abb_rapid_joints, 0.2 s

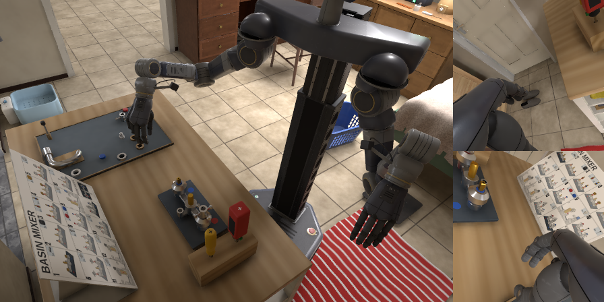R joints 83 53 -63 95 72 -81 -29, 461 -387 967, 3 2 -100, 89 45 3, 35, tips 15 22 125, 24 72 125, 6 71 125, -10 40 66, -21 39 59. L joints 75 30 -33 130 44 -115 -8, 346 350 1016, 0 0 -100, -100 0 0, 96, tips 15 12 123, 21 -106 124, 4 -106 125, -13 -107 122, -28 -104 102. Torso joints 600. Base. Camera 937 320 1693, -58 -43 -70, -62 78 4
T_ROB_R: MoveAbsJ [82.8,53.4,-62.9,95.4,71.7,-81.1,-29.0], vmax, fine, tool0;
T_ROB_R: g_MoveTo 34.8;
T_ROB_R: Set_thumb [14.7,21.7,124.7];
T_ROB_R: Set_index [23.8,71.5,125.2];
T_ROB_R: Set_middle [6.0,71.4,125.4];
T_ROB_R: Set_ring [-9.8,40.0,66.0];
T_ROB_R: Set_little [-21.1,39.5,59.4];
T_ROB_L: MoveAbsJ [75.2,29.8,-32.5,130.2,44.5,-115.0,-7.9], vmax, fine, tool0;
T_ROB_L: g_MoveTo 96.0;
T_ROB_L: Set_thumb [15.0,12.0,123.1];
T_ROB_L: Set_index [21.1,-105.7,124.2];
T_ROB_L: Set_middle [4.0,-106.2,125.3];
T_ROB_L: Set_ring [-12.6,-106.9,121.5];
T_ROB_L: Set_little [-28.2,-104.4,102.2];
Set_torso [599.8];
Set_base [0.0,0.0,0.0];

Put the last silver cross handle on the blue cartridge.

T_ROB_R: MoveAbsJ [86.0,55.2,-60.7,88.5,75.7,-82.6,-38.1], vmax, fine, tool0;
T_ROB_R: g_MoveTo 34.9;
T_ROB_R: Set_thumb [14.8,21.5,124.7];
T_ROB_R: Set_index [23.8,71.6,125.2];
T_ROB_R: Set_middle [5.9,71.5,125.3];
T_ROB_R: Set_ring [-9.8,40.0,65.8];
T_ROB_R: Set_little [-21.2,39.5,58.9];
T_ROB_L: MoveAbsJ [75.1,30.0,-32.5,130.2,44.6,-115.1,-7.7], vmax, fine, tool0;
